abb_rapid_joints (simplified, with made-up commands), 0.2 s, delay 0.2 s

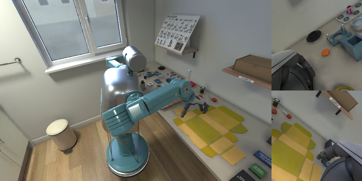R joints 59 132 -19 131 119 -56 23, 382 -385 1042, 0 0 -100, 100 0 0, 96, tips 15 -12 123, 21 106 124, 4 106 125. L joints 108 114 -96 84 109 -52 -17, 358 678 831, 4 -16 -99, -95 -30 1, 26, tips 16 -19 107, 16 -75 107, 6 -44 74. Torso joints 155. Base. Camera 20 -790 1541, 15 81 -57, 97 -24 -9
T_ROB_R: MoveAbsJ [58.6,132.0,-19.1,131.4,118.7,-56.3,23.1], v10, fine, tool0;
T_ROB_R: g_MoveTo 96.0;
T_ROB_R: Set_thumb [15.0,-12.0,123.1];
T_ROB_R: Set_index [21.2,105.6,124.3];
T_ROB_R: Set_middle [4.1,106.3,125.3];
T_ROB_L: MoveAbsJ [107.6,114.4,-96.1,84.0,109.3,-52.1,-16.8], v10, fine, tool0;
T_ROB_L: g_MoveTo 25.8;
T_ROB_L: Set_thumb [16.3,-18.6,106.5];
T_ROB_L: Set_index [16.4,-74.8,107.4];
T_ROB_L: Set_middle [6.4,-43.8,74.1];
Set_torso [155.1];
Set_base [0.0,0.0,0.0];

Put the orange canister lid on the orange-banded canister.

T_ROB_R: MoveAbsJ [58.7,132.1,-19.1,131.4,118.8,-56.4,23.1], v10, fine, tool0;
T_ROB_L: MoveAbsJ [105.2,98.7,-97.7,77.4,100.5,-45.3,-8.1], v400, fine, tool0;
T_ROB_L: Set_thumb [16.2,-18.5,106.6];
T_ROB_L: Set_index [16.4,-75.0,107.2];
T_ROB_L: Set_middle [6.4,-43.9,74.4];
Set_base [0.1,0.0,0.0];
